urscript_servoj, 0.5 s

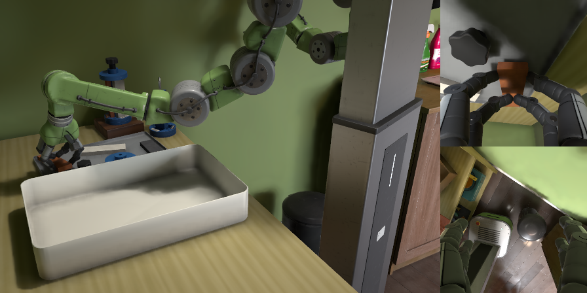R joints 13 -30 94 56 75 -156 135, 458 -249 147, 7 11 -99, 23 -97 -9, 126, tips 18 -74 147, 18 74 147, -18 74 147, -18 -74 147. L joints 46 16 34 56 163 109 7, 533 549 41, 41 -3 -91, 8 100 0, 35, tips 18 24 147, 18 -27 146, -18 -8 142, -18 8 142. Torso joints 683. Base. Camera -529 1033 580, 62 -66 -42, -73 -68 0
servoj([0.2218, -0.5296, 1.6334, 0.9701, 1.3138, -2.7279, 2.3605]) # right
rq_move(0) # right
set_thumb([0.018, -0.074, 0.147]) # right
set_index([0.018, 0.074, 0.147]) # right
set_middle([-0.018, 0.074, 0.147]) # right
set_ring([-0.018, -0.074, 0.147]) # right
servoj([0.8001, 0.2727, 0.5952, 0.9708, 2.8531, 1.8980, 0.1224]) # left
rq_move(185) # left
set_thumb([0.018, 0.024, 0.147]) # left
set_index([0.018, -0.027, 0.146]) # left
set_middle([-0.018, -0.008, 0.142]) # left
set_ring([-0.018, 0.008, 0.142]) # left
set_torso([0.683])
set_base([0.000, 0.000, 0.0000])

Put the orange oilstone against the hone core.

servoj([0.2221, -0.5302, 1.6328, 0.9713, 1.3137, -2.7276, 2.3599]) # right
servoj([0.7731, 0.3346, 0.6758, 0.9553, 2.7619, 2.0612, 0.1001]) # left
rq_move(215) # left
set_thumb([0.018, 0.013, 0.143]) # left
set_index([0.018, -0.010, 0.142]) # left
set_base([0.000, 0.000, -0.0001])
